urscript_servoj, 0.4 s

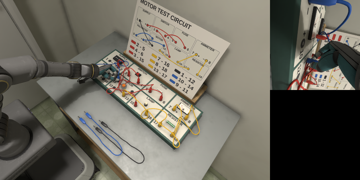R joints 33 23 33 120 -131 36 74, 559 -112 51, 30 -74 -60, 94 34 6, 0, tips 8 32 103, 13 49 105, 5 38 53. Torso joints 428. Base. Camera 219 -493 744, 42 33 -84, 67 -74 4
servoj([0.5709, 0.4008, 0.5711, 2.0954, -2.2905, 0.6327, 1.2854])
rq_move(255)
set_thumb([0.008, 0.032, 0.103])
set_index([0.013, 0.049, 0.105])
set_middle([0.005, 0.038, 0.053])
set_torso([0.428])
set_base([0.000, 0.000, 0.0000])

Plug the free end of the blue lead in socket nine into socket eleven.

servoj([0.5718, 0.3897, 0.5687, 2.0957, -2.2713, 0.6155, 1.2715])
set_thumb([0.009, 0.031, 0.103])
set_index([0.013, 0.050, 0.105])
set_base([0.000, 0.000, -0.0001])
